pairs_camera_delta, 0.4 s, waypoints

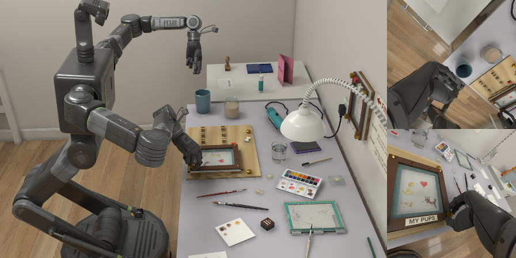R -3 137 1798, 6 85 53, 81 27 -52, 12, tips 15 32 123, 24 58 125, 5 60 125, -10 42 56, -22 42 51. L 12 -282 2191, -9 86 -49, -11 -50 -86, 23, tips 15 -27 124, 24 -66 125, 6 -66 125, -10 -40 66, -21 -39 59. Base. Camera 1117, -5 -85 -53

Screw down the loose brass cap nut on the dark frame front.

R: position x=-1 y=+0 z=-1 rotation rx=+0.5 ry=+11.9 rz=+7.5 grip=+2 thumb thumb_x=+0 thumb_y=-1 thumb_z=+0 index index_x=+0 index_y=+1 index_z=+0 middle middle_x=+0 middle_y=+1 middle_z=+0 ring ring_x=+0 ring_y=+0 ring_z=+0 little little_x=+1 little_y=+0 little_z=+1 | L: position x=+0 y=+0 z=+0 grip=+1 thumb thumb_x=+0 thumb_y=+0 thumb_z=+0 middle middle_x=+0 middle_y=+0 middle_z=+0 little little_x=-1 little_y=+0 little_z=-1 | base forward=+0 left=+0 turn_left=+0.0
